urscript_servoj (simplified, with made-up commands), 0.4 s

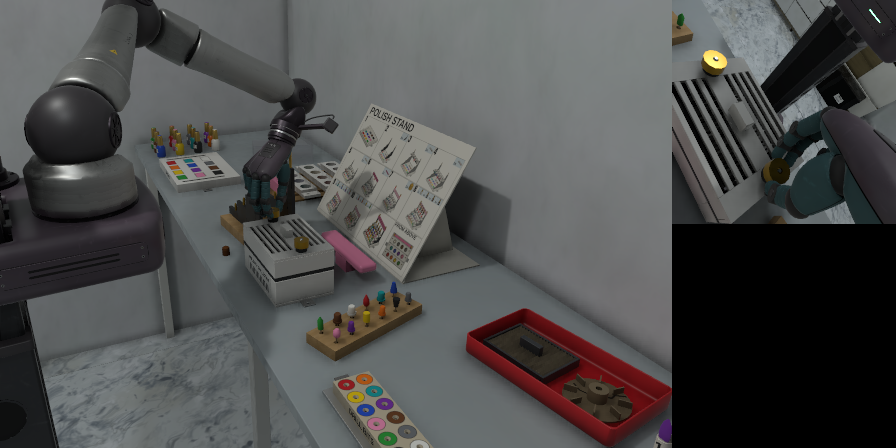R joints -63 71 -56 81 -136 -94 -29, 428 204 126, 0 0 -100, -89 -46 0, 22, tips 16 27 124, 24 64 125, 6 64 125, -10 40 66, -22 39 59. Torso joints 749. Base. Camera -23 -860 599, 45 80 -40, 87 -49 1
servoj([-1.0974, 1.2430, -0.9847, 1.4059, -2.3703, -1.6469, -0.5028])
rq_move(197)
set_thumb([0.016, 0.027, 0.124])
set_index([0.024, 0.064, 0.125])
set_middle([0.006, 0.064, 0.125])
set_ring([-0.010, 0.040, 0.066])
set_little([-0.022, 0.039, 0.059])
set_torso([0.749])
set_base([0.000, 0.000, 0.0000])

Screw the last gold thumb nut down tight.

servoj([-0.9736, 1.2158, -0.9784, 1.4759, -2.0612, -1.7000, -0.0262])
rq_move(244)
set_thumb([0.017, 0.050, 0.117])
set_index([0.022, 0.054, 0.122])
set_middle([0.005, 0.053, 0.120])
set_ring([-0.010, 0.040, 0.060])
set_little([-0.020, 0.040, 0.055])
set_base([0.000, 0.000, -0.0001])
